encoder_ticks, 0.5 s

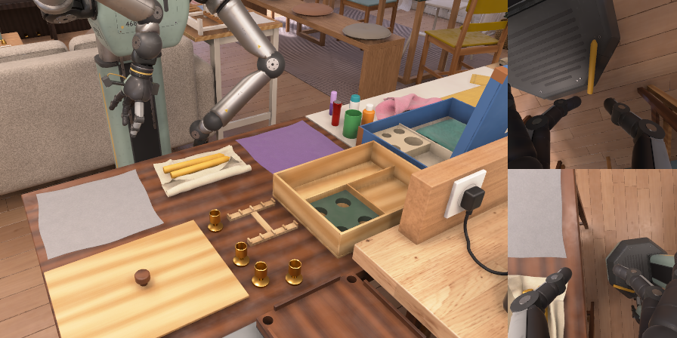R joints 122 17 -124 132 -73 16 18, 368 -181 905, -2 -35 -94, -100 6 0, 56, tips 0 -38 145, 23 102 129, 0 36 146, -23 102 129. L joints 39 29 -121 98 -32 -49 31, 169 133 472, 0 0 -100, 40 92 0, 30, tips 0 25 145, 23 -102 129, 0 -23 146, -23 -103 129. Torso joints 676. Base. Camera 1503 -515 1505, -70 46 -55, 55 83 0
3439,2237,642,3545,1222,2226,2249,56,0,-38,145,23,102,129,0,36,146,-23,102,129,2496,2377,667,3158,1683,1488,2398,30,0,25,145,23,-102,129,0,-23,146,-23,-103,129,676,0,0,2048

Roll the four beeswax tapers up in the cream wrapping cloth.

3469,2246,654,3552,1217,2258,2242,57,0,-38,145,23,102,129,0,37,146,-23,103,129,2500,2378,666,3166,1676,1485,2407,31,0,26,145,23,-102,129,0,-24,146,-23,-103,129,659,0,0,2048
